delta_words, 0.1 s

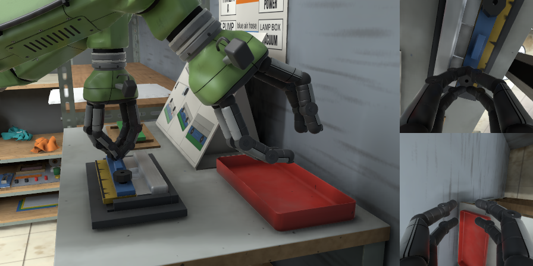R 107 133 488, 68 73 -2, -70 65 -29, 30, tips 18 -23 147, 18 23 147, -18 23 147, -18 -23 147. L -162 224 757, 0 100 0, -84 0 -54, 0, tips 20 2 146, 18 -4 146, -18 -5 146, -18 7 145. Base. Camera 1155, 0 25 97, 100 2 0

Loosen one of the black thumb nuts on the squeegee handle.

R right 0i500500500m500500500r500500500 L right 0 cw 1t499506500i500498499m500498499r500502500
